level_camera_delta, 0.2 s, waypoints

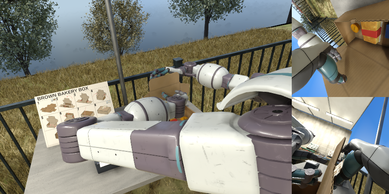R 42 497 1002, -66 56 -49, -57 -81 -16, 119, tips 21 -14 152, 30 129 154, 6 130 154. L 91 530 942, -42 5 90, -87 -32 -39, 67, tips 21 -14 153, 30 -101 155, 6 -102 154. Base. Camera 722, -5 49 87, 99 10 0

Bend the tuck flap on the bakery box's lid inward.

R505500488500500500500t500500500i500500500m500500500 L497500513500500500499t500500500i500500500m500500500 B500500500
